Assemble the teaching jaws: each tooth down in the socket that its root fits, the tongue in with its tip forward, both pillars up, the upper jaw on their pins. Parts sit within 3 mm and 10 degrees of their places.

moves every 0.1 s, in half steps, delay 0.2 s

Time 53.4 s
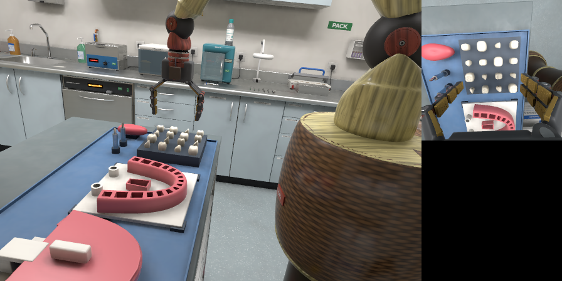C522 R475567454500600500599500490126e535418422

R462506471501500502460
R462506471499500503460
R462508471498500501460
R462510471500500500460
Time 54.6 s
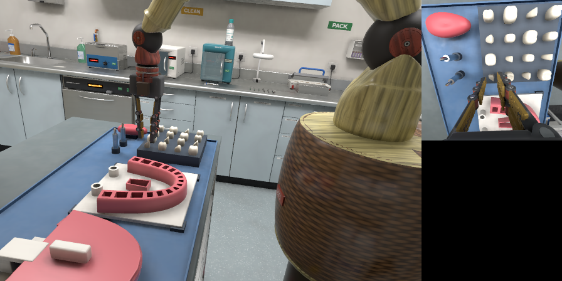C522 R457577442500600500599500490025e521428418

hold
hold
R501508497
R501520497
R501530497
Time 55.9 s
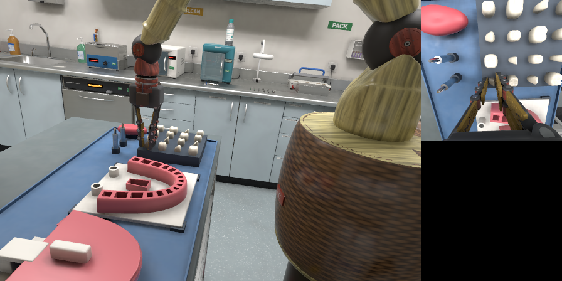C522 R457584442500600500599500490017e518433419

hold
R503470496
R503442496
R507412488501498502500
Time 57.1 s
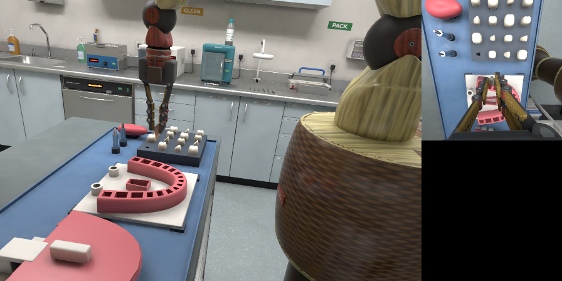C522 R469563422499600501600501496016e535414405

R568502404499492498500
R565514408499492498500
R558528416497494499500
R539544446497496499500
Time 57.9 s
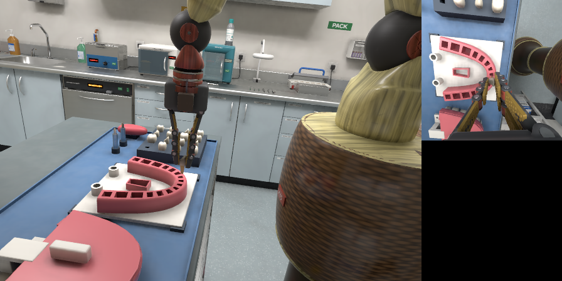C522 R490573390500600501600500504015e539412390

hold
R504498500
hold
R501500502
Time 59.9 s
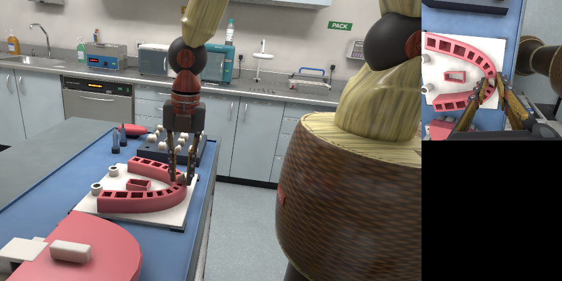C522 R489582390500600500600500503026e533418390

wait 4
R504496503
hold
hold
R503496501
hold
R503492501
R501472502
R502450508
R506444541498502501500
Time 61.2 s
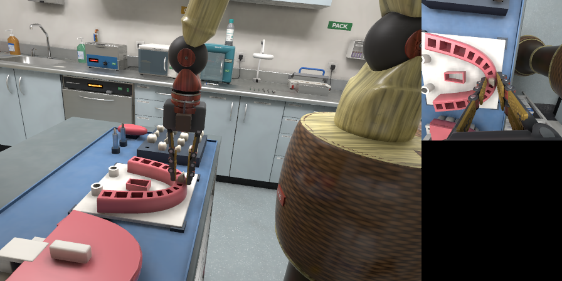C522 R490581390500600500600500503026e533417390

R510454577498506501500
R512472605500508500500
R512488614502506499500
R510496615502506499500
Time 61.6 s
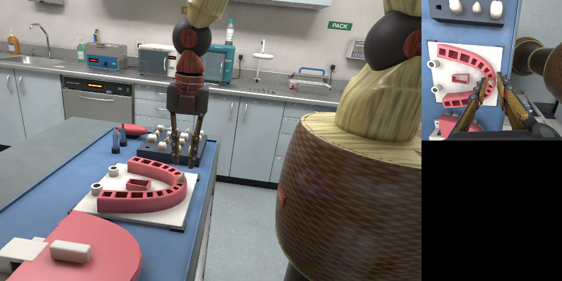C522 R491571400499600499600501500026e542410397

R512498614502506499500
R513498613502506499500
R513500613502508499500
R512504614502508499500
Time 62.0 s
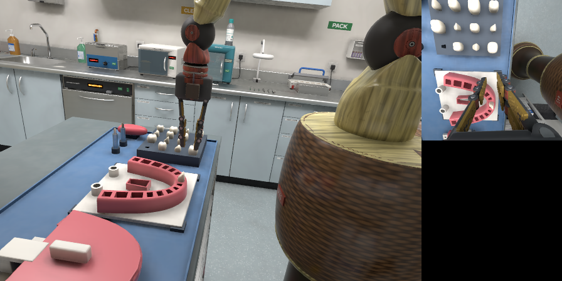C522 R493570424499600499600500496026e543411409

R511512608502506499500
R510526582503506501500
R507536552
R506528522
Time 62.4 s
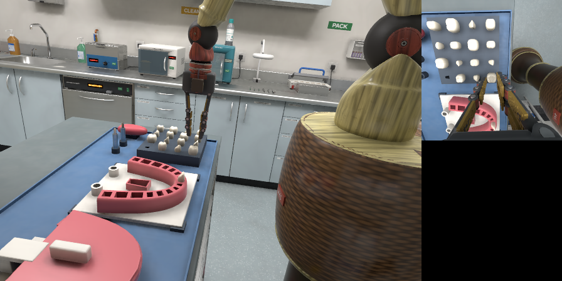C522 R495572446500600499600500491026e543415421

hold
hold
R503496496502500499500
hold
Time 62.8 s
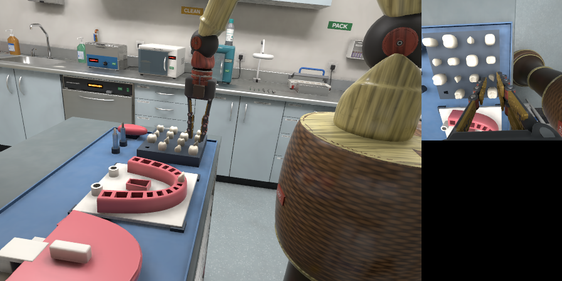C522 R496577451499600499600501490026e541418423

hold
hold
hold
R500496496
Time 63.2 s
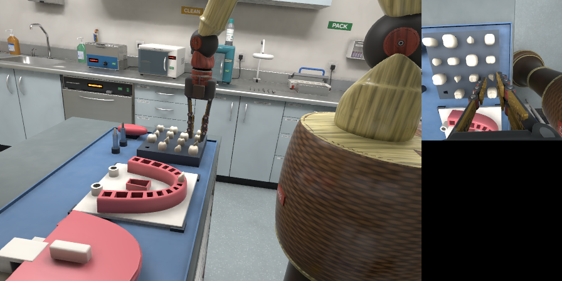C522 R496577451500600500600500490026e541418423

R502496495
hold
hold
hold
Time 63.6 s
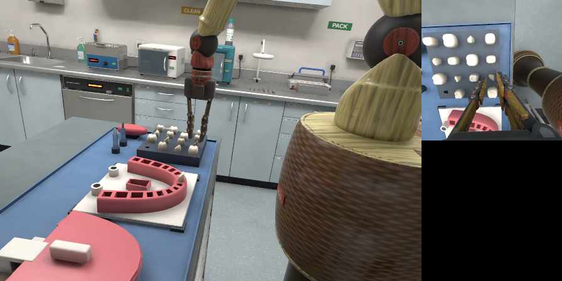C522 R495577450500600500600500490026e541418423

R502510499
R500522500
R502530499
R500528500500500500474
R502520499
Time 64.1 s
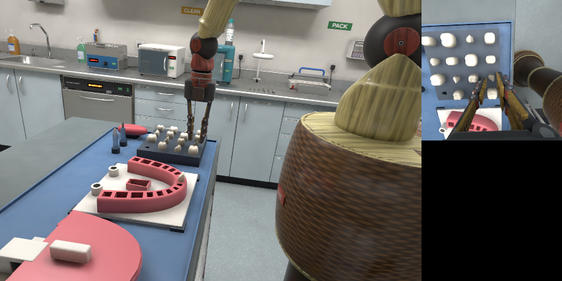C522 R495580450500600500600500490026e538421424

R504512498
hold
hold
hold
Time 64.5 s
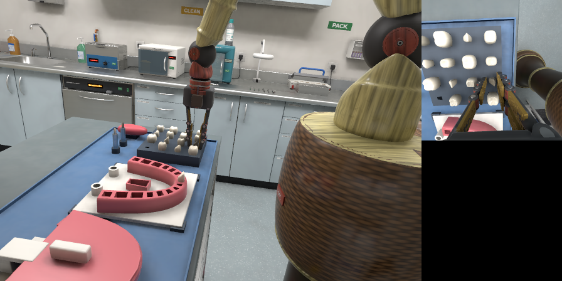C522 R495585451500600500600500490026e537423426

hold
hold
hold
R503474496
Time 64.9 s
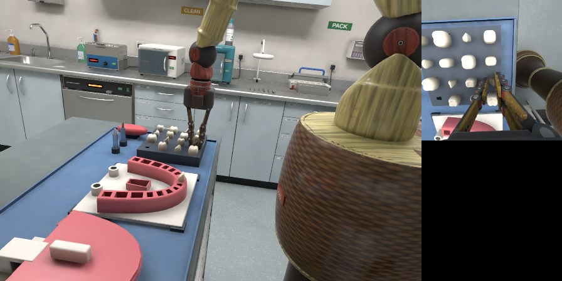C522 R495585451500600500600500490017e537423426

R503448496
R500418491501502502500
R501408478500504500500
R496418449499506498500
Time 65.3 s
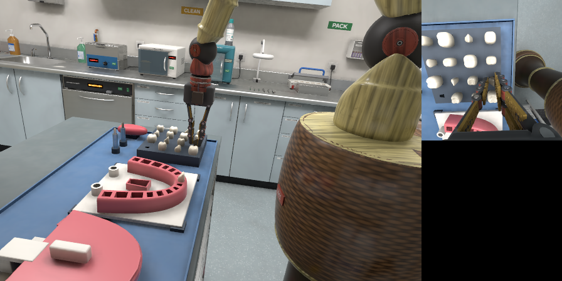C522 R496578450500600500600500490016e542417422

R494442421499506498500
R491470400499506498500
R491486392498506501500
R493498391
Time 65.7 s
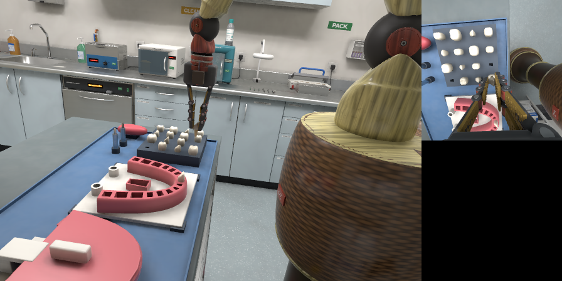C522 R494564439500600501599501486016e548408411

R493498391498504501500
R493498391497506499500
R493498391497506499500
R493498391498506501500
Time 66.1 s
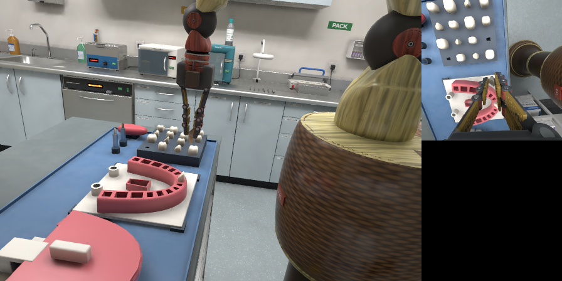C522 R492563417500600501598501483016e547407400

R491502392498506501500
R492516398496506502500
R494534412496506500500
R497548446
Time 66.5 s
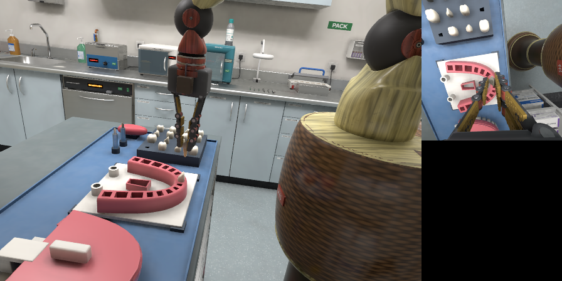C522 R490564395500600502598501478016e546407390

R500548480
R502532499
hold
hold
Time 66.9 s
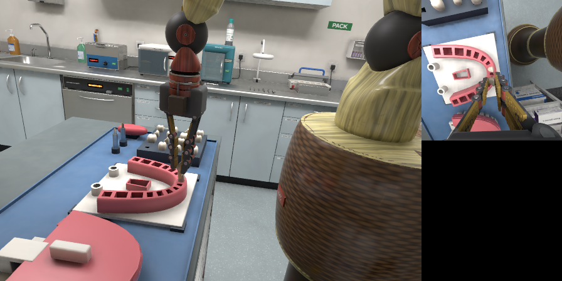C522 R489573385500600500597500476016e539413387

hold
hold
hold
R500498504
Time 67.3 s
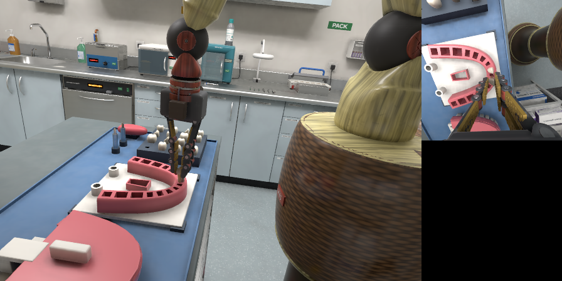C522 R489574385500600500597500476016e539413387

R501498506
hold
hold
hold
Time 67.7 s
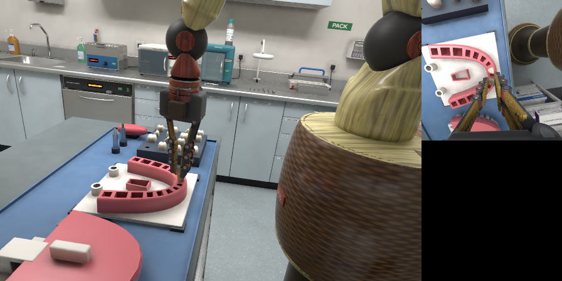C522 R489574386500600500597500476016e539413387

R504504503
R505510502
R505520502
R503526501
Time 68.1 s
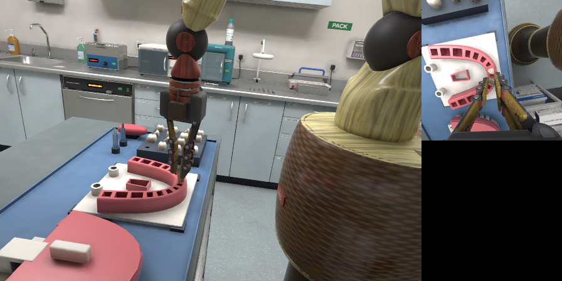C522 R489575386500600500597500476016e538413387

R502526504
R502522504500500500510
R503514501
R503508501
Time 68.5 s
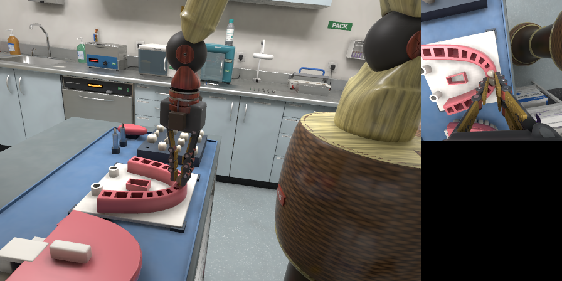C522 R489580386500600500597500476016e535416387

hold
hold
hold
R501498502
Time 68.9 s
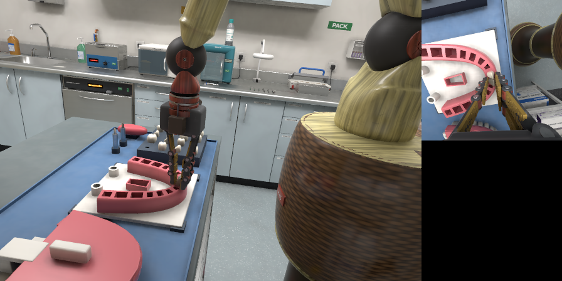C522 R489582386500600500597500476023e533418387

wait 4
R504496503
R505496502
hold
hold
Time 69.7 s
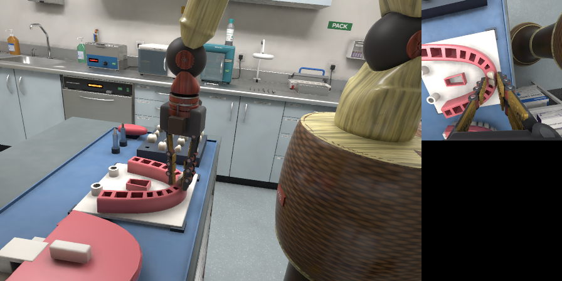C522 R489582386500600500597500476026e533418387

hold
R501472502
R499450507
R491440537501498502500
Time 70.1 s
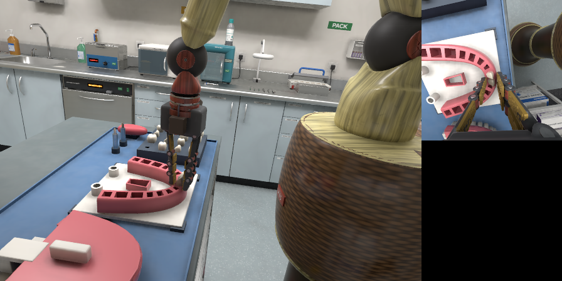C522 R490582386500600500597500476026e533418387

R485450571500496500500
R474468596500494500500
R469486608500494500500
R470498609500494500500
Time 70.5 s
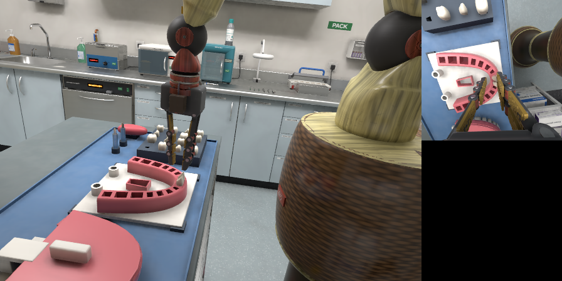C522 R487571395499600500598501478026e539412391

R470498609500494500500
R471498608502494499500
R472498610503494501500
R471498608503494501500
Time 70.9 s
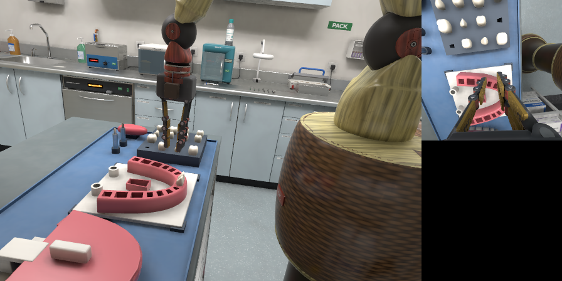C522 R480571420500600499599500483026e536415405

R471500608503494501500
R471504607502494499500
R472512601502494499500
R479526578503496501500
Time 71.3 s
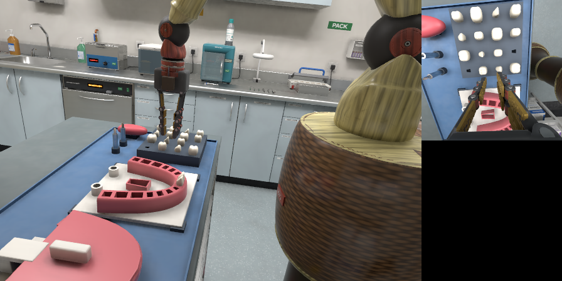C522 R474571442500600499599500487026e533419417

R489536547
R495526518503498501500
hold
hold
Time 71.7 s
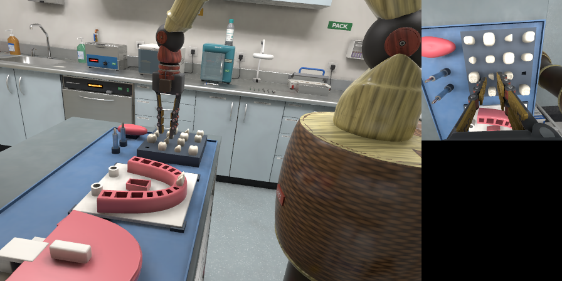C522 R471577454500600499599500489026e529426424

R505496497
hold
hold
hold
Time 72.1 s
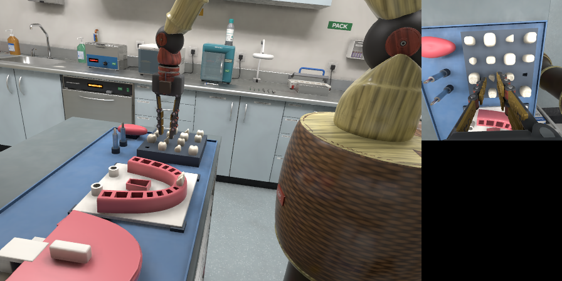C522 R471577454500600500599500490026e529426424

R500498496
hold
hold
hold
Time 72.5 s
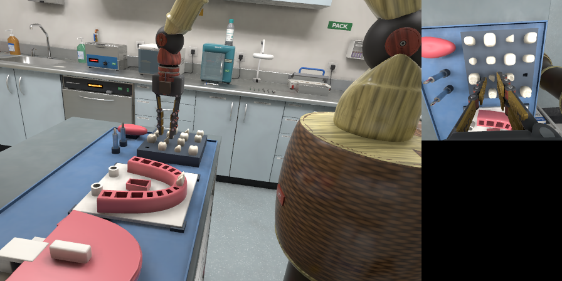C522 R471577453500600500599500490026e529426424

R504508498
R504518498
R503528496
R501526497501500502474
R503520496
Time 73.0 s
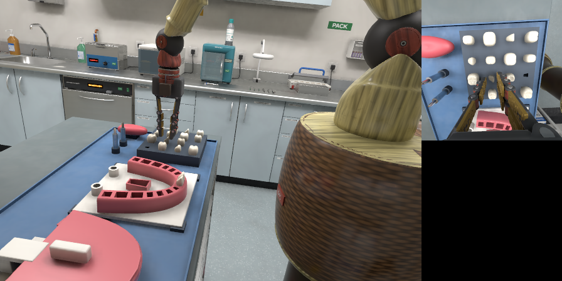C522 R471580453500600500599500490026e527428425

R504508498
R502500499
hold
hold
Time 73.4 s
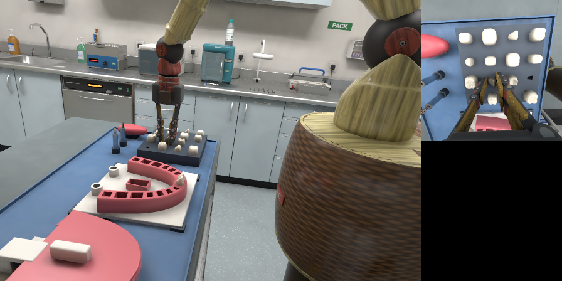C522 R471584453499600500599501490017e526430425

hold
hold
R501470497
R503442496500502500500
